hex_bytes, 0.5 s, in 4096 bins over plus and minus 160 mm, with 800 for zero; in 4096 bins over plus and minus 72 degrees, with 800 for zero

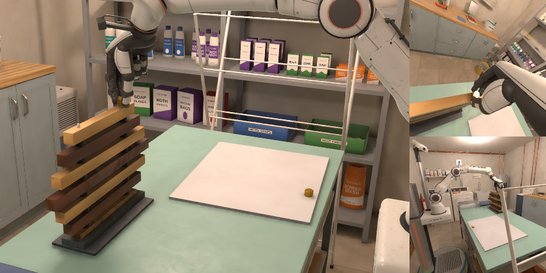R -201 353 1237, -2 100 -2, -49 1 87, 14, tips 21 49 176, 34 85 178, 8 84 177, -14 60 80, -31 60 72. Base. Camera 664, 1 34 94, 100 -2 0

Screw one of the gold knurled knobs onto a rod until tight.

8177F4802804806A5BFFC8008008008008008008008008008028137FA800800800800800800
